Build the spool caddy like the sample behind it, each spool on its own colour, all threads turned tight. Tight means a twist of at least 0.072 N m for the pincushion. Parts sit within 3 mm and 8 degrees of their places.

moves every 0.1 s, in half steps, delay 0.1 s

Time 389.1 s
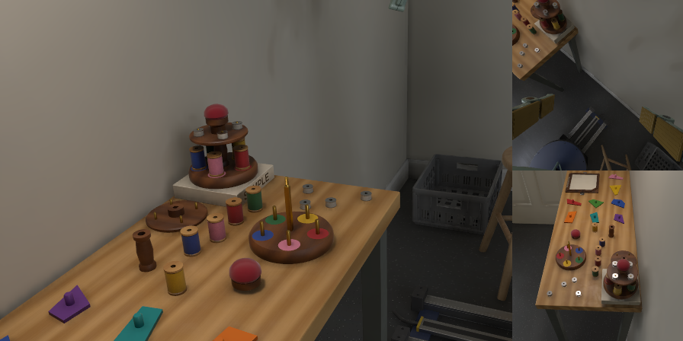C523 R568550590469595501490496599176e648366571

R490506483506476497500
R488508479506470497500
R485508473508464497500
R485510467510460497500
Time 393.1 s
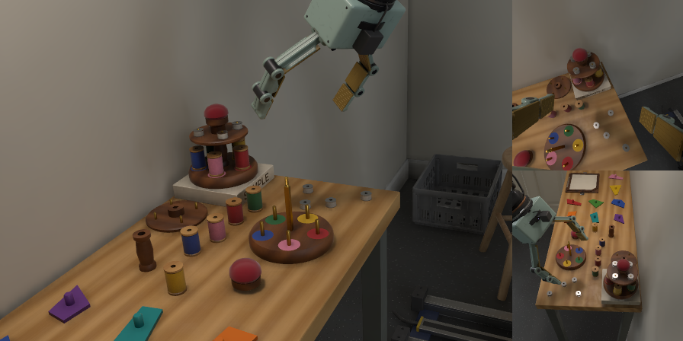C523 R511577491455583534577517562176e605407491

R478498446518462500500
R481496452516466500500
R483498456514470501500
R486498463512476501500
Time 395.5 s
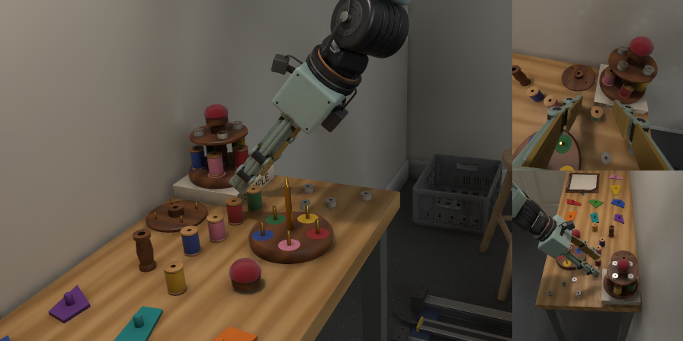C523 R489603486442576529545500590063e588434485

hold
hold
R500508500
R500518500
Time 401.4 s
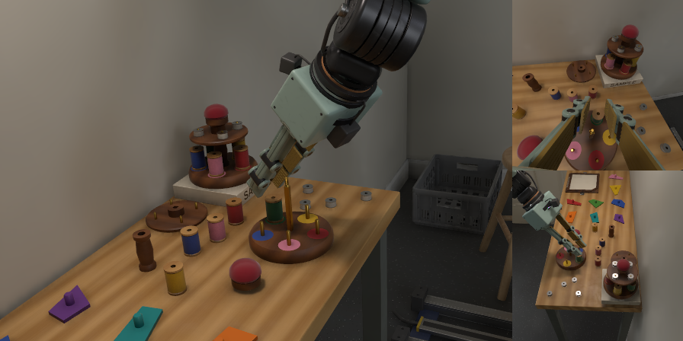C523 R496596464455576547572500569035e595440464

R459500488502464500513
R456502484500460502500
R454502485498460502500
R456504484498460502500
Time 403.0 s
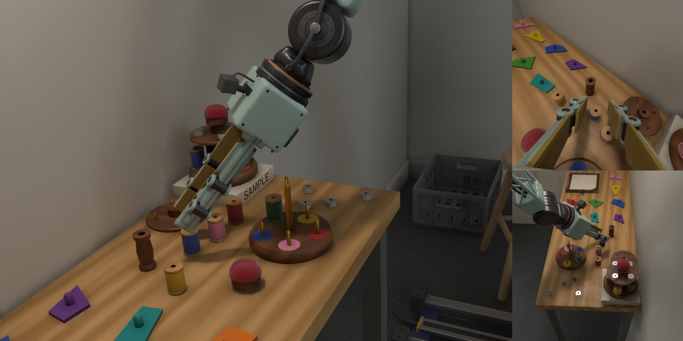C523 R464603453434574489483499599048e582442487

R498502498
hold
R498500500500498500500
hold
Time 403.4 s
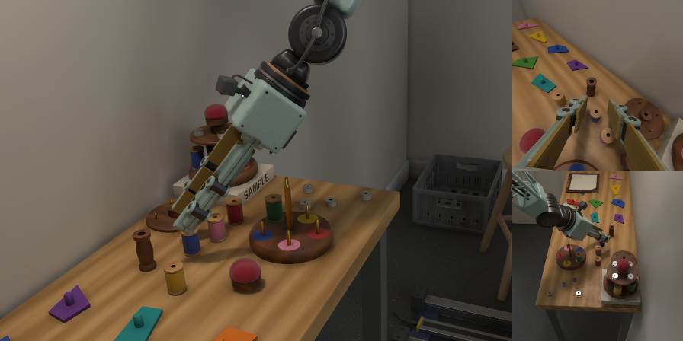C523 R463603453434574488482500598048e581443489

R500500500
hold
R500506500
R500512498
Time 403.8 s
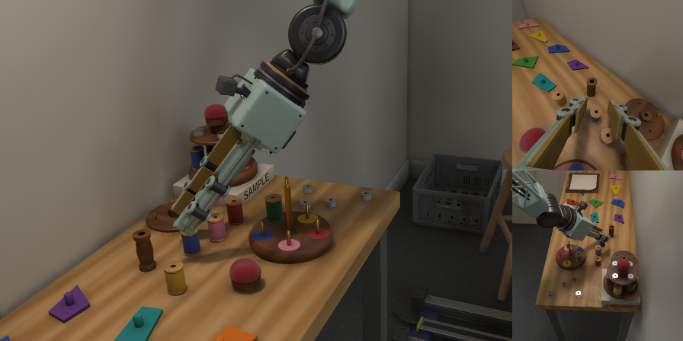C523 R463603453434574487481500598048e581443489

R500520498
R500522500
R500522500
R500516500
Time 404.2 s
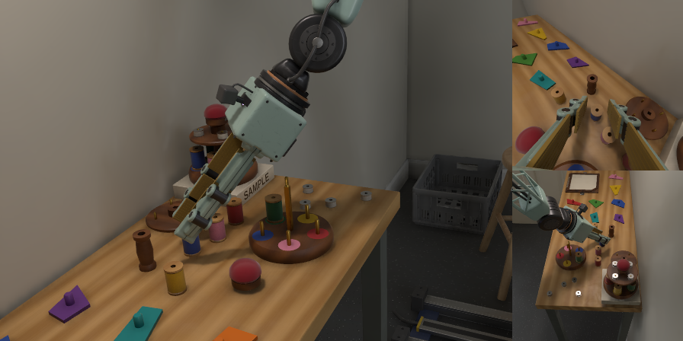C523 R463607453434574487481500598048e580446488

R500508500
R500504500
hold
hold
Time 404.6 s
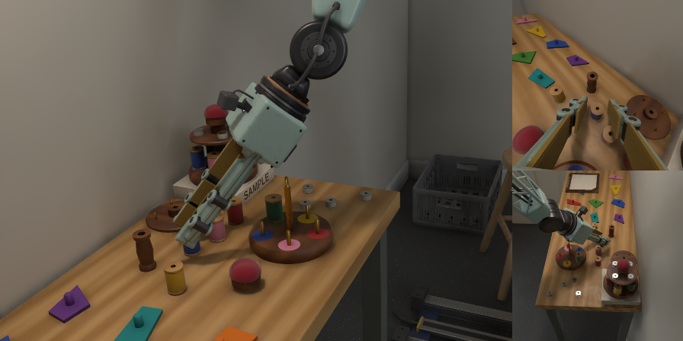C523 R463609453434574487481500598048e579448488

R500500500500500500474
hold
hold
hold
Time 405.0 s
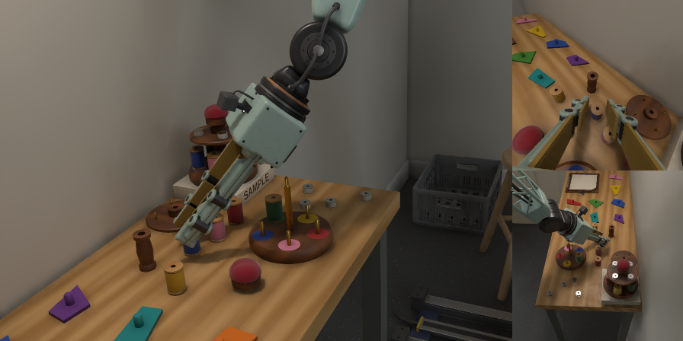C523 R463609453434574487481500598034e579448488

hold
hold
R502494500500500500492
R504484502
R518468500
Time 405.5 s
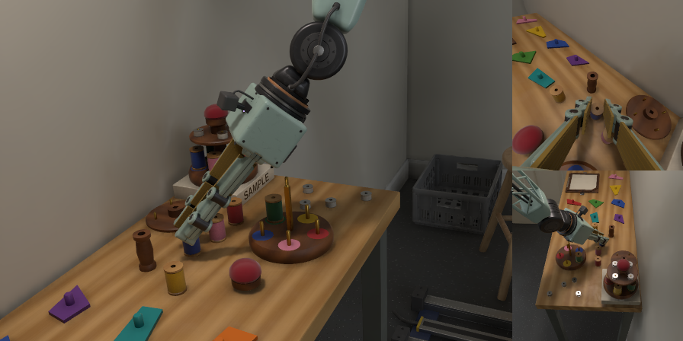C523 R463609453434574487481500598027e579448488

R542456500500502500500
R566448499
R586452499500504498500
R593460500502504498500
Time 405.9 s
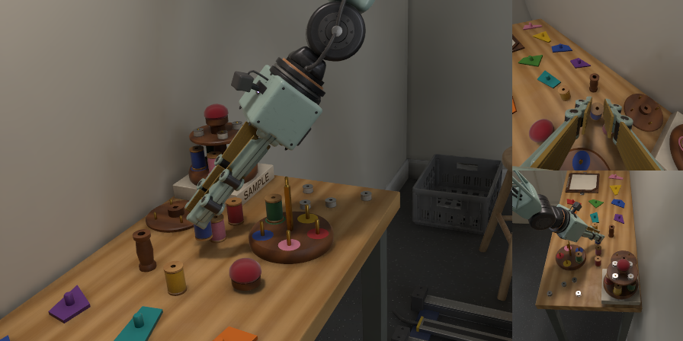C523 R471600452433573487481500598027e584438488

R593470502
R579482502
R554494500502502496500
R528504501
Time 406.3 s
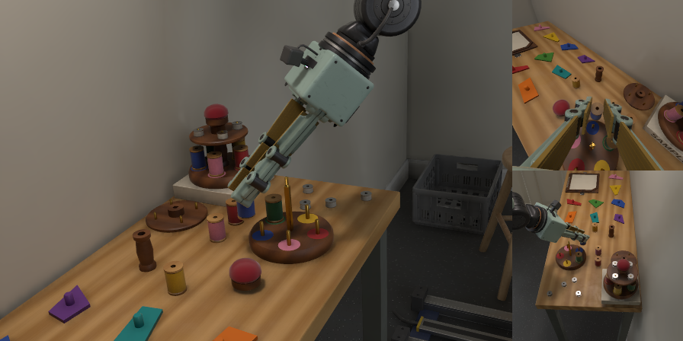C523 R489593452433573488483500598027e593426485

R510504501
hold
R500500500
hold
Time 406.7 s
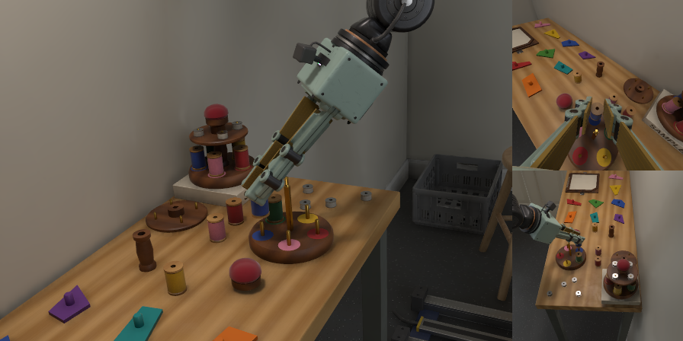C523 R493594452434574489483500599027e594424484

R500504500
R500510500
R500516498
R500514500
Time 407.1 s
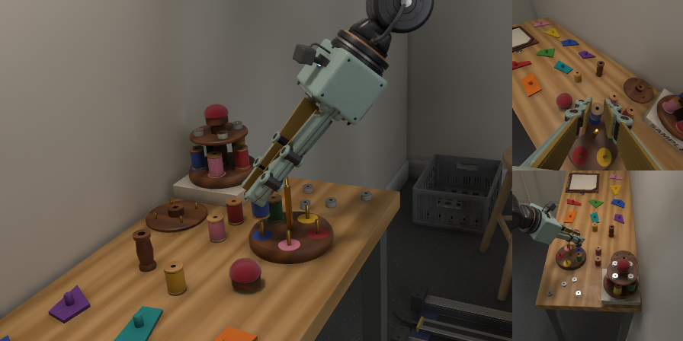C523 R493595452434574489483500599027e594425484

R500510500
R500510500
R500514500
R500518500
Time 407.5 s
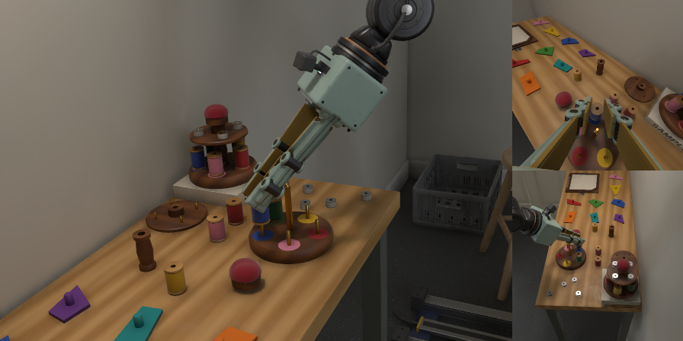C523 R492597452434574489483500599027e593427484

R500522500
R500524500
R500520500
R500514500
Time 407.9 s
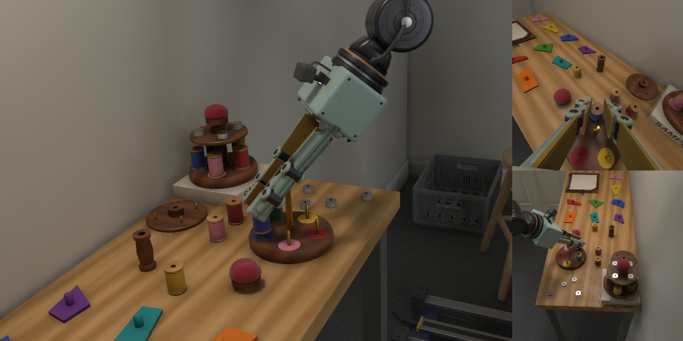C523 R492601452434574489483500599027e591430483

R500508500
hold
hold
R500500500500500500510
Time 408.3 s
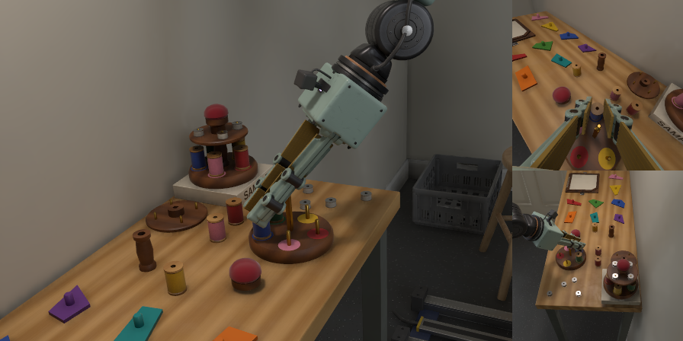C523 R492603452434574489483500599027e590432482

R500500500500500500508
hold
hold
hold
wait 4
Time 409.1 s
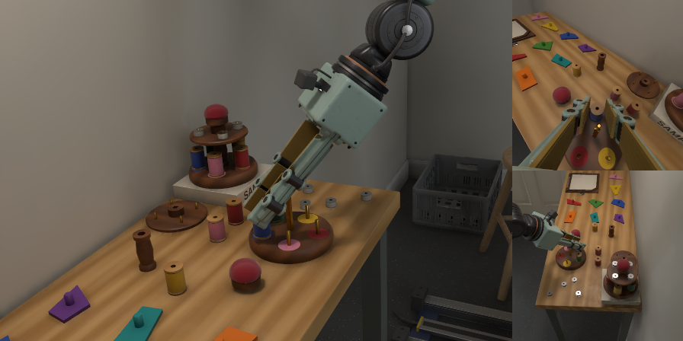C523 R492603452434574489483500599035e590432482

R500490500
R500478500
R498470500500502500500
R494470503500506500500
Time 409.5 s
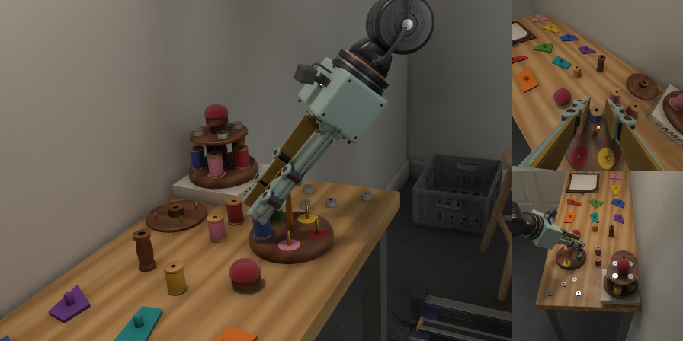C523 R492600452434574489483500599035e591430483

R481478508500514500500
R471486513500520500513
R462502518500526500500
R456506521502532500500
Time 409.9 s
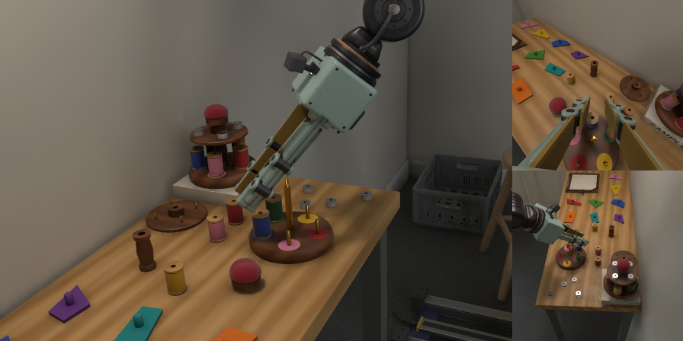C523 R488597454433574495494501600042e592428482

R452510523502534500500
R452514523502534500500
R454518523502534502500
R460520520500532502500
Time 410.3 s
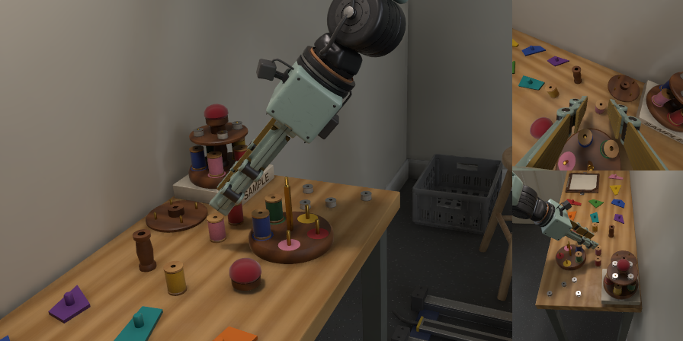C523 R478599459435575511517500599048e590435479

R471522515502524502500
R481518512502514502500
R492512505
R496504502500502502500
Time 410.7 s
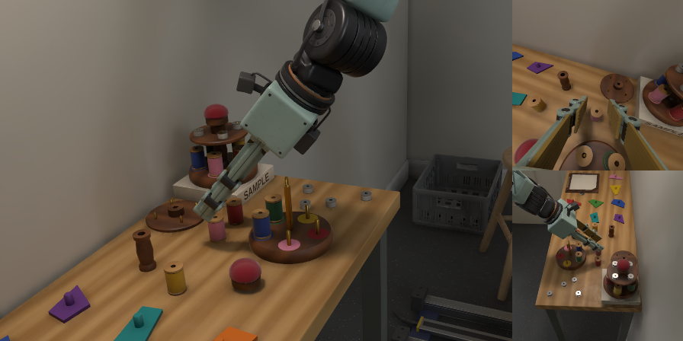C523 R473603461437575520531500595048e587443476

hold
hold
R500508500
R500516500
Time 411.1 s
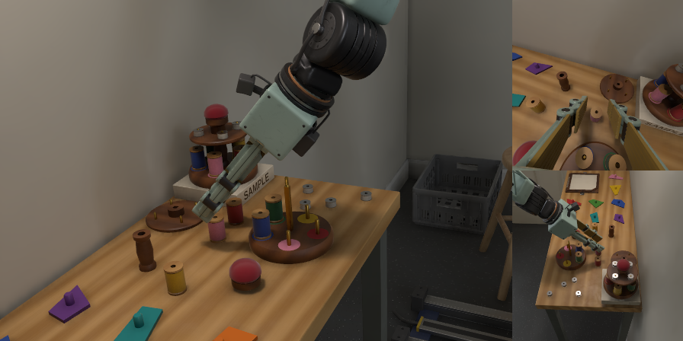C523 R473603462437575521531500595048e587444476

R500526500
R500530500
R500528500
R498520500
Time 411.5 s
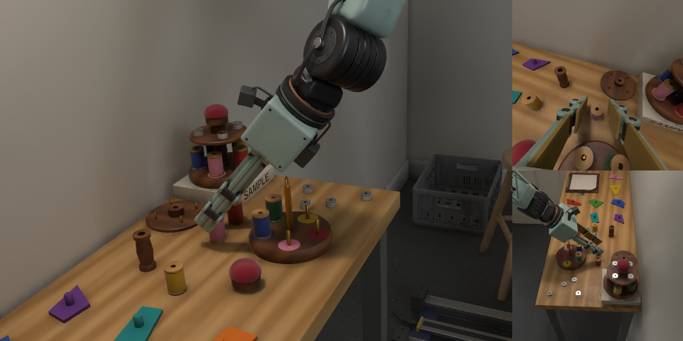C523 R473609462437575521531500595048e585447475

R500510500
hold
hold
hold
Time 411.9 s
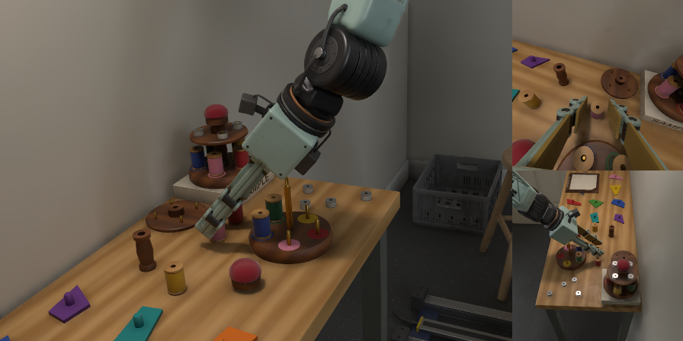C523 R473611462437575521531500595048e585450475

R500500500500500500473
hold
hold
hold
hold
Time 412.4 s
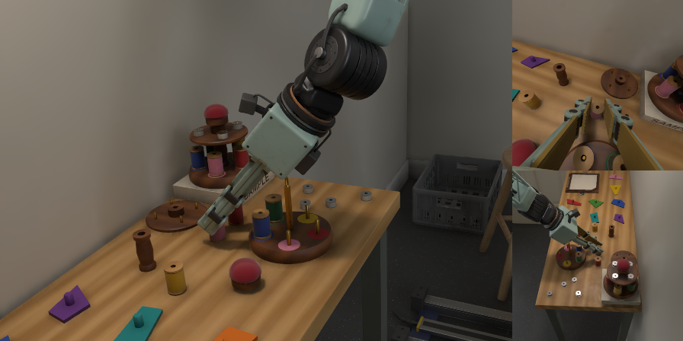C523 R473611462437575521531500595027e585449475

hold
R500498500500500500492
R500488500
R502470498
R513444491
R528424481
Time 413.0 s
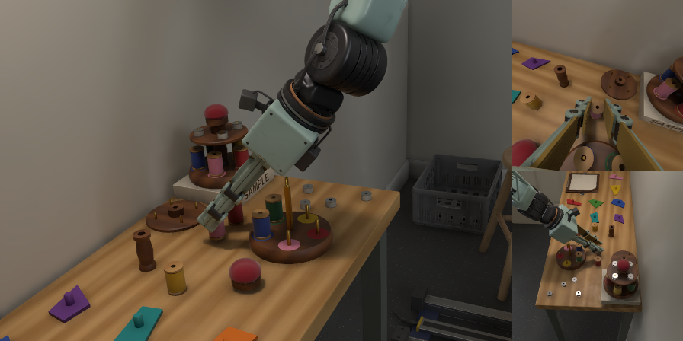C523 R473608462437574521531500595027e585447475

R553420468500502498500
R570430456502504498500
R583452449
R591474444502504498500
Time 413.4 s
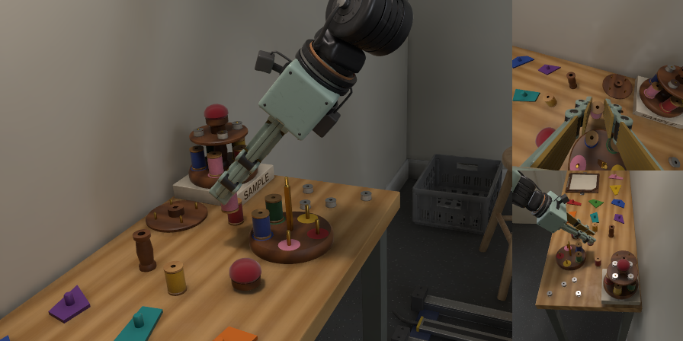C523 R482593456436575520531501595027e594433473

R589502446502504498500
R577522452502504498500
R551534467
R526534483
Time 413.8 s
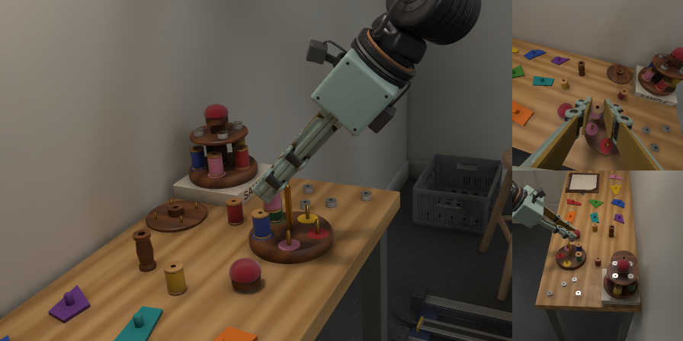C523 R499591445437574522533500594027e604428463

R508522495
hold
hold
hold
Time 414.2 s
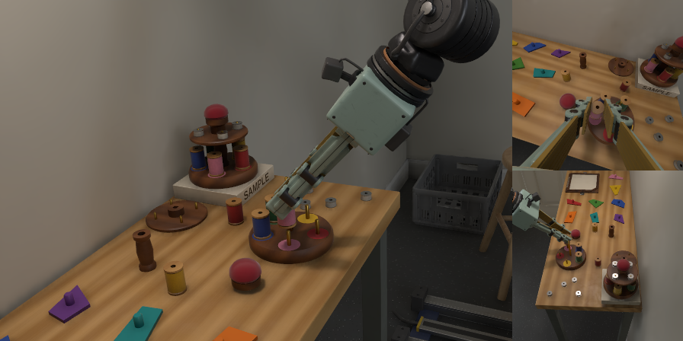C523 R503596443438575523534500594027e604431460

R500508502
R500516502
R500516500
R500512500
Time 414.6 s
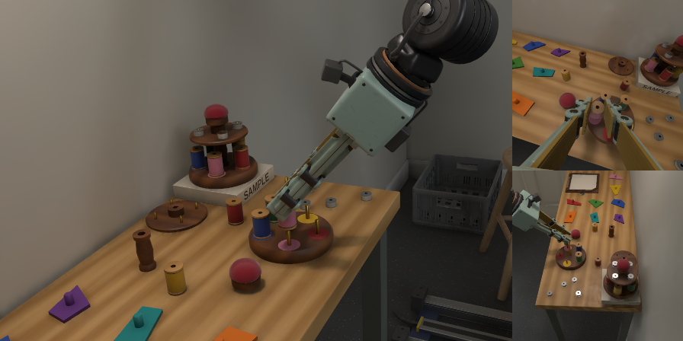C523 R503597443438575522534500594027e604432460

R502508500
R500510500
R500514500
R500520500
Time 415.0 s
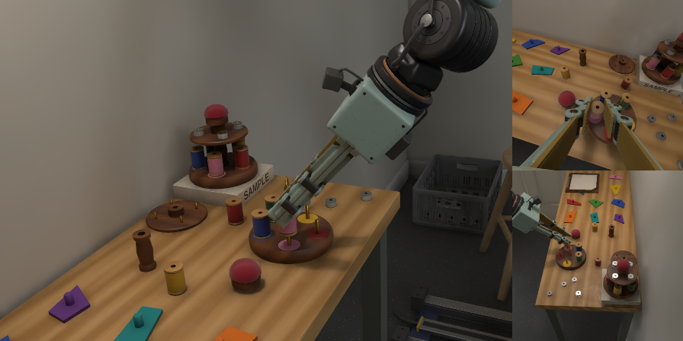C523 R503599443438575522534500594027e603434459

R500526500
R500524500
R500516500
R500508500
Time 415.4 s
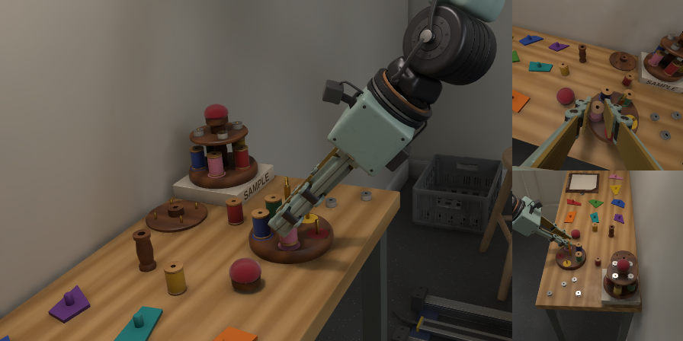C523 R503603443438575523534500594027e601437458

R500504500
hold
hold
R500502500500500500510
R500502500500500500508
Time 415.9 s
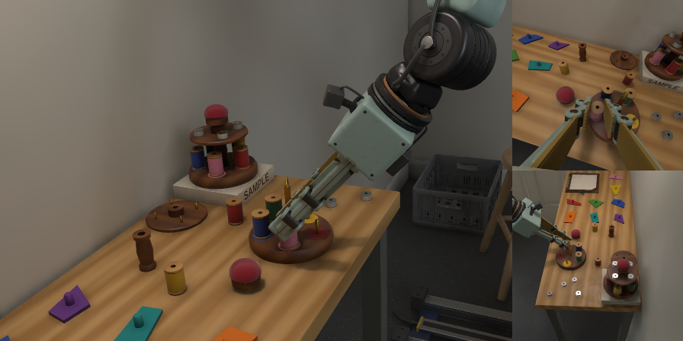C523 R503605443438575522534500594027e601438458

hold
hold
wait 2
R500492500
R500480500
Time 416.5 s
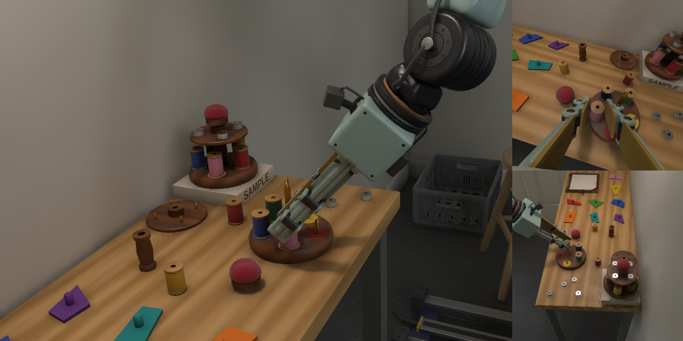C523 R503605443438575522534500594035e601438458

R500454500
R500426500
R498412504500500500500
R491414511500498500500
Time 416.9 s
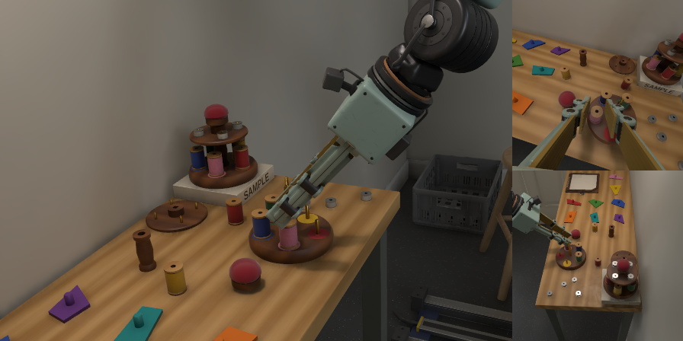C523 R503599443437575522533500594035e604432460

R479438530500490500513
R463468554500482498500
R449502574500476498500
R444526576500474498500
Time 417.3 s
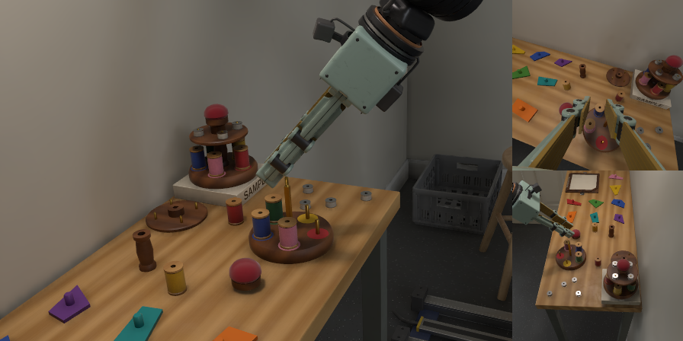C523 R499583448436575518527500596040e606421469

R448540576500474500500
R451548573498474500500
R455556571498474500500
R457560567498476500500
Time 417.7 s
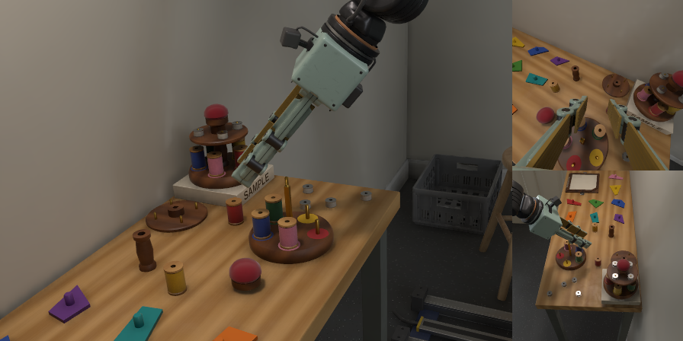C523 R488590464435575507509499600048e595423484

R463558554498480500500
R476548537500486500500
R486530520500492500500
R495516507
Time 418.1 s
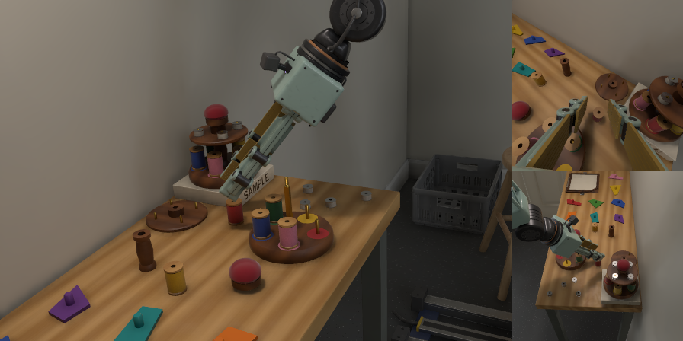C523 R481601475435576497496500600048e585431495

hold
hold
hold
R500508500
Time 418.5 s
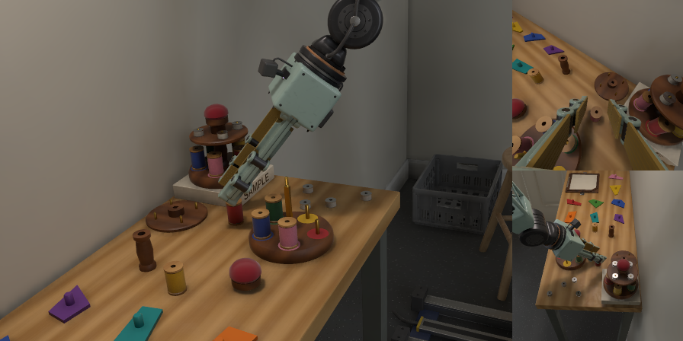C523 R480603476435576496494500600048e583433496

R500516500
R500526500
R500530500
R500528500
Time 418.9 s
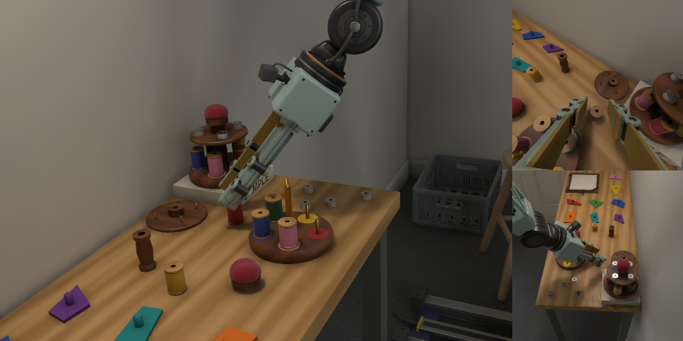C523 R480606476435576497494500600048e582435496

R500520500
R500510500
hold
hold
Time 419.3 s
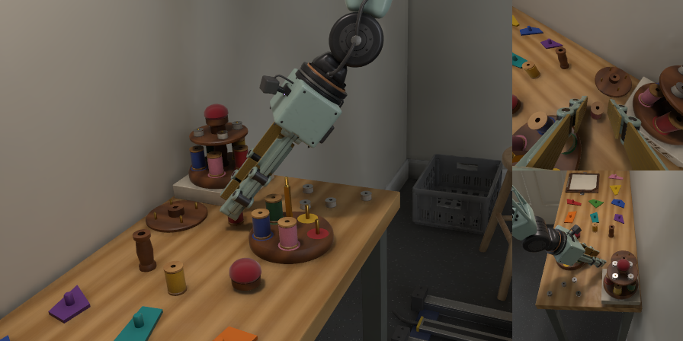C523 R480610476435576496494500600048e581439495

R500500500500500500474
hold
hold
hold
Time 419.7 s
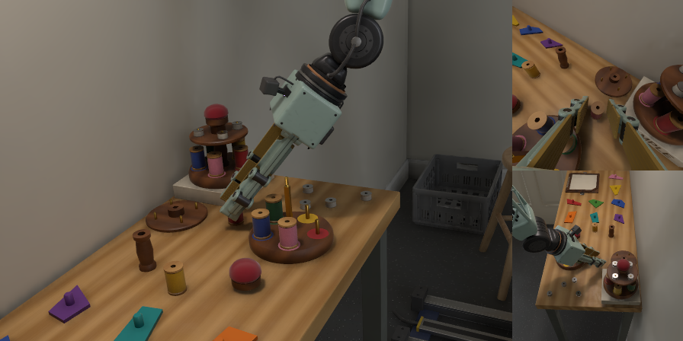C523 R480611476435576496494500600038e581439495

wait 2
R500498500
R502486500500500500492
R506470497
R517444488500498500500
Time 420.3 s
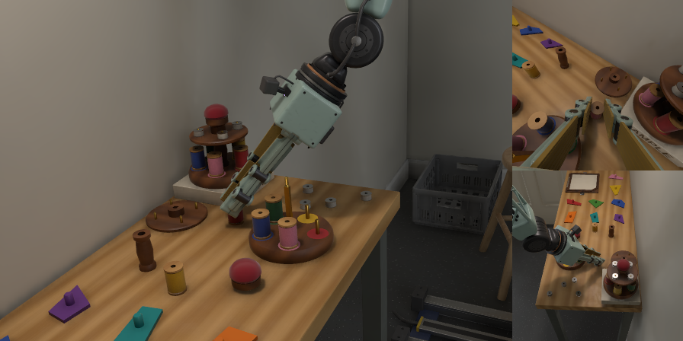C523 R480610476435576496494500600027e581438495

R528422479
R545410467500498500500
R554412458500496498500
R563420451
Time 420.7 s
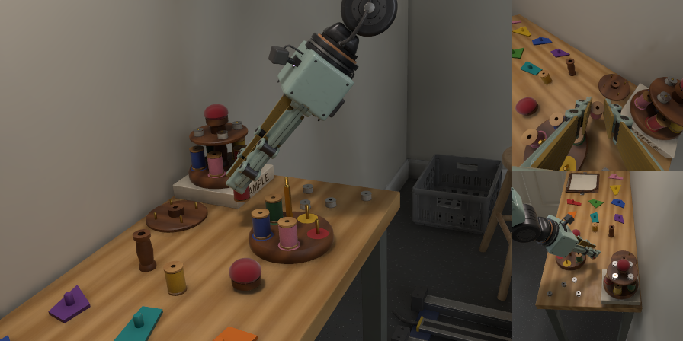C523 R485596472434575495493500600027e589426495

R571428448502496498500
R578442442502494500500
R582460437500494500500
R574496442500496498500
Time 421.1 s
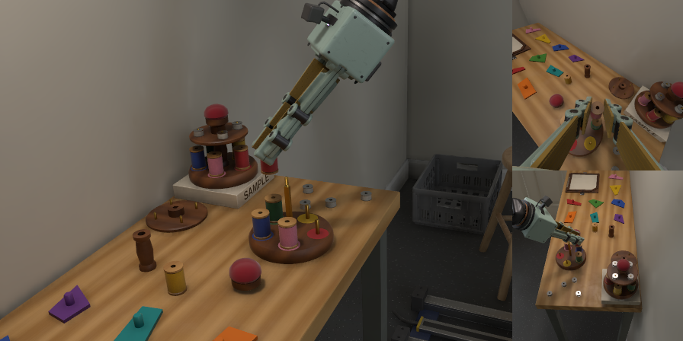C523 R500580462434575493489500599027e602411490

R565532449500496498500
R546568463500496498500
R528582477
R513572489
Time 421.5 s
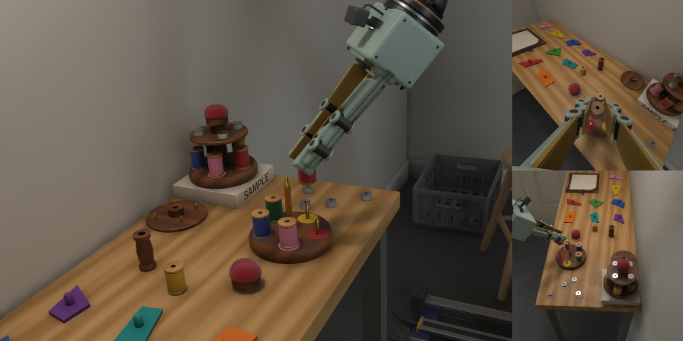C523 R513585452435575492487500599027e606412481

R506550497
R504522502
hold
hold
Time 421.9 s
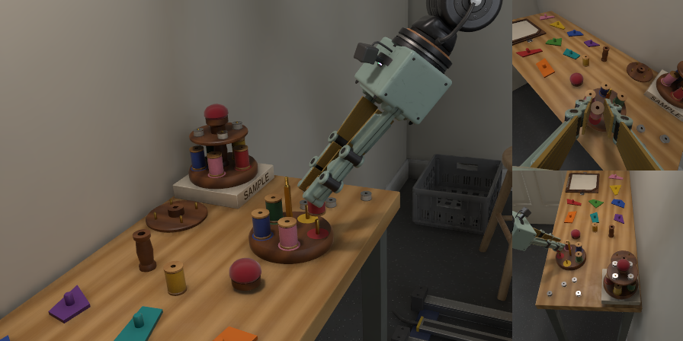C523 R515596450435575491486500599027e602420477

hold
R498508500
R498514500
R498516498
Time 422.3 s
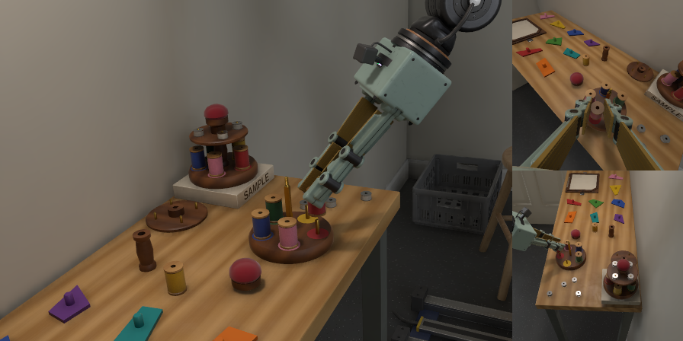C523 R515596450435576491486500599027e601420477

R500512500
R500510500
R500512500
R500516500
